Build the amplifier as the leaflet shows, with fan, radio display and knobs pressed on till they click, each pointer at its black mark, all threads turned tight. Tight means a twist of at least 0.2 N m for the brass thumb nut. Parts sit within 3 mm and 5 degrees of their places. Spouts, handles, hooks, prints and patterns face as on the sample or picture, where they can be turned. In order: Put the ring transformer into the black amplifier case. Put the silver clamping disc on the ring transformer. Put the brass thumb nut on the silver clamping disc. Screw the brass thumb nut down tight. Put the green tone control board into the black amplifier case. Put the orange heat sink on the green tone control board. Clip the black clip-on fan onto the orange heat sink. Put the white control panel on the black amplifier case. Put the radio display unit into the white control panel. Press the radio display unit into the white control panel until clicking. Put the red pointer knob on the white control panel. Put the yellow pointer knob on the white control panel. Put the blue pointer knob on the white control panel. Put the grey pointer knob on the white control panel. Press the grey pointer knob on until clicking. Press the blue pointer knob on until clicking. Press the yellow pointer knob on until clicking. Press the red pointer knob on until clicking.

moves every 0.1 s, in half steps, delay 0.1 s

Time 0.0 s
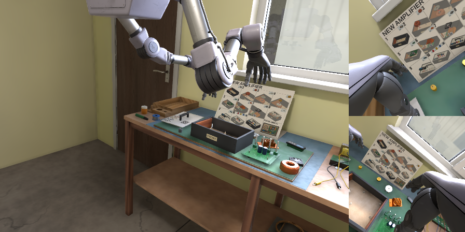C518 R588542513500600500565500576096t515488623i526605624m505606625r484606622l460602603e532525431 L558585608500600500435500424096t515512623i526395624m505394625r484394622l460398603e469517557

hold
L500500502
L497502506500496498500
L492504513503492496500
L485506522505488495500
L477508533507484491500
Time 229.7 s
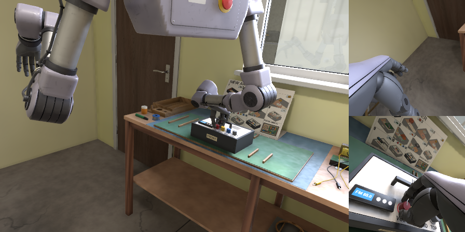C518 R562604538501600500585500553014t515531624i522559625m505559625r488543556l472540551e575543452 L379542469500600500557500418096t515512623i526395624m505394625r484394622l460398603e426543394

hold
R500504500500500502500t502512497
Ri500495499m500495498
hold
hold
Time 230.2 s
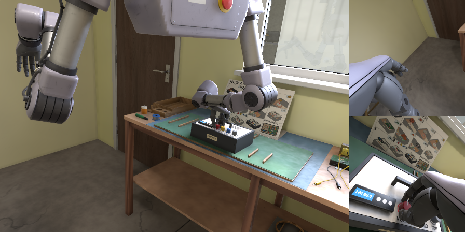C518 R562604539500600500585500553013t515531624i522559625m505559625r488543556l472540551e576543452 L379542469500600500557500417096t515512623i526395624m505394625r484394622l460398603e426543394

Rt501509498i500496499m500496499
Rt500503499i500499499m500499499
Rt500499500i500501500m500501500
hold
Ri500501500m500501500
Rt500499500i500501500m500501500
Rt500497500i500503500m500503500
Rt500496500i500505500m500505500
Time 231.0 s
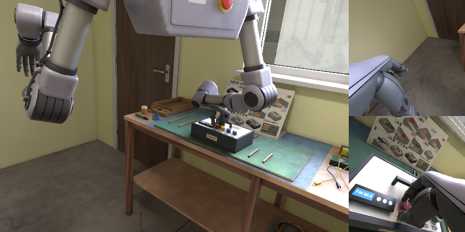C518 R562605538500600500585500553018t515528624i522561625m505561624r488543556l472540551e576543452 L379542469500600500557500418096t515512623i526395624m505394625r484394622l460398603e426543394

Rr500499502l500499501
Rt500499500i500503500m500504500r500499505l500499504
R500498500t500501500i500502500r500497506l500499505
R500494500r500498506l500499505
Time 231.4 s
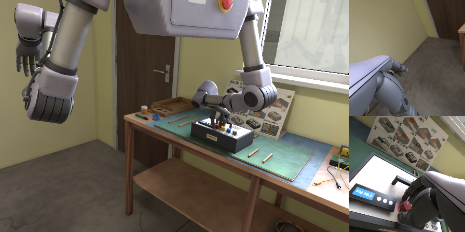C518 R562605538500600500585500553026t515525624i522566625m505566624r488541559l473539553e576543452 L379542469500600500557500418096t515512623i526395624m505394625r484394622l460398603e426543394

R500488500m500501500r500499505l500499504
R500486500m500500501l500499503
R500484500r500500502
R502480498500498498500l500500501
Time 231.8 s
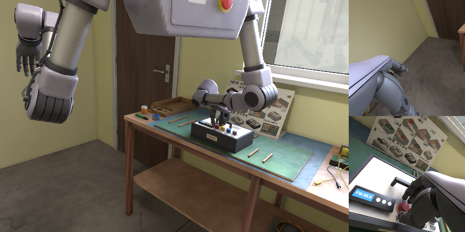C518 R562603538500600500585500553026t515526624i522567625m505567625r489540565l473538558e576542452 L379542469500600500557500418096t515512623i526395624m505394625r484394622l460398603e426543394

R508474497502498498500l500500501
R527468491507492495500
R550462484509486489500
R576470476514480484500
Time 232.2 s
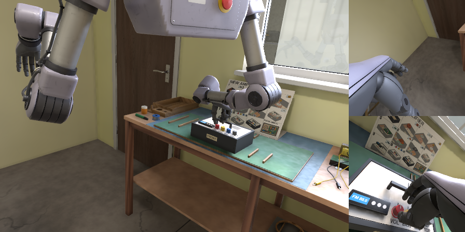C518 R565597537502600503583496556026t515526624i522567625m505567625r489540566l473538560e584539449 L379542469500600500557500417096t515512623i526395624m505394625r484394622l460398603e426543394

R588484471517478480500
R587496471517478480500
R574500475515480482500
R553502483510484487500
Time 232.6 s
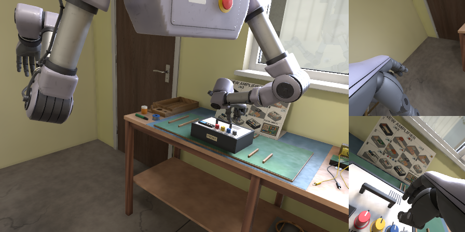C518 R583593532515598515572479567026t515526624i522567625m505567625r489540566l473538560e602526442 L379542469500600500557500417096t515512623i526395624m505394625r484394622l460398603e426543394

R534502488505490493500
R515500496503496496500
hold
hold
